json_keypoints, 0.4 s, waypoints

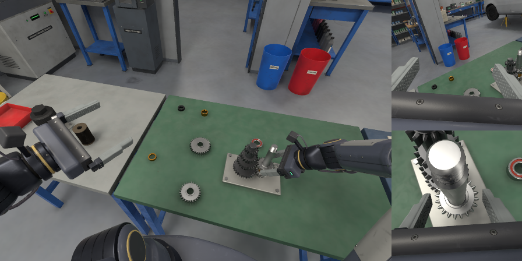R 471 -139 95, 19 60 -78, 95 -30 0, 75. L 278 278 393, 89 -45 -7, -45 -84 -30, 110. Base. Camera 47 20 700, 64 17 -75, 26 -97 0
{"right": {"points": [448.3, -211.3, 188.7, 425.7, -125.0, 95.4, 516.3, -153.5, 95.4]}, "left": {"points": [171.1, 331.9, 401.5, 249.1, 223.5, 373.5, 307.2, 333.1, 412.5]}, "base": [0.0, 0.0, 0.000]}

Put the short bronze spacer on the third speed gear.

{"right": {"points": [396.1, -218.0, 229.2, 374.4, -131.5, 135.9, 464.7, -160.9, 136.0]}, "left": {"points": [170.4, 331.4, 401.8, 248.4, 223.0, 373.8, 306.4, 332.6, 412.9]}, "base": [0.0, 0.1, 0.000]}
